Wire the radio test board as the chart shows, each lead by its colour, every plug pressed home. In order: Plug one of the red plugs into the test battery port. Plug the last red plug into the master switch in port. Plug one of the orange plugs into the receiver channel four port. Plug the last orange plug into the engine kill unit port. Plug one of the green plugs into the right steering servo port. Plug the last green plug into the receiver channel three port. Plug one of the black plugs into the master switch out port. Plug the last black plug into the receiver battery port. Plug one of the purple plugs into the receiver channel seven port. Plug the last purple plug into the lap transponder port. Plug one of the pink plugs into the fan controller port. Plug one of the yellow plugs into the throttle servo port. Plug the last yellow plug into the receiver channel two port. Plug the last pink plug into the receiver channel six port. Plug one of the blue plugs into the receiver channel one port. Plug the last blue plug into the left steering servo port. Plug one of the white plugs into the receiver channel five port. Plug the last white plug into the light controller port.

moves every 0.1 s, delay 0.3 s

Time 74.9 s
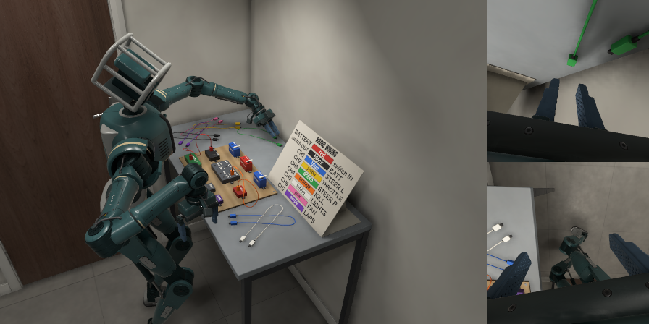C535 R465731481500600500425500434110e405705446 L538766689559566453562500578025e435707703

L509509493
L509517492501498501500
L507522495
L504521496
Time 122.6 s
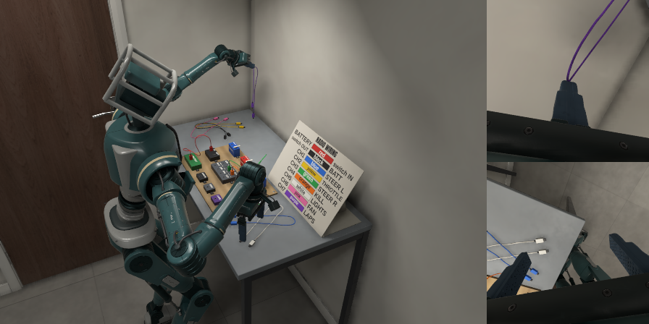C535 R507731484500600500453500412110e463705430 L509695739568551553427540555000e412702680

L520500462497502499500
L521501458496502499500
L524501453495502499500
L526502450495502499500e520504490
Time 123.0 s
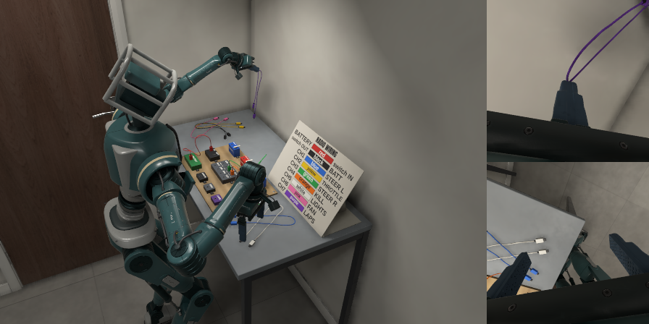C535 R507731484500600500453500412110e463705430 L516695726569552550428543555000e415703678

L527501448495502498500e523505488
L526502450495502498500
L525502452496502498500
L523501456496502499500
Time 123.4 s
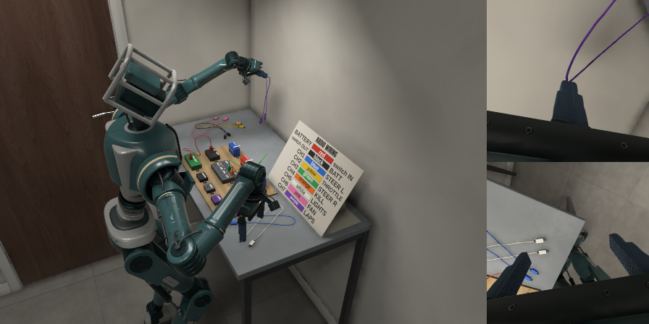C535 R507731484500600500453500412110e463705430 L526696706572554544431548554000e424705675

L520502460496502499500
L518502465497502499500
L515502470497502499500
L512501475497501499500
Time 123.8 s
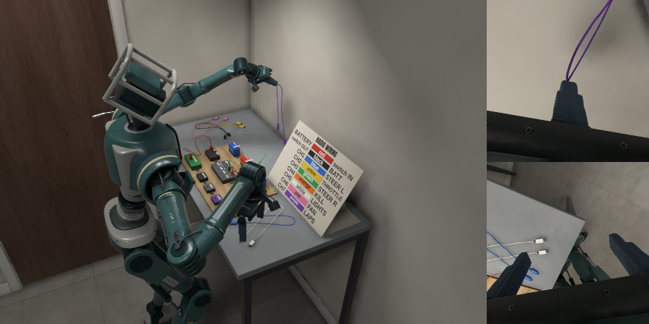C535 R507731484500600500453500412110e463705430 L538697684574555538434554552000e433705669

L510500480
L509500484499501499500
L506501490
L502502494
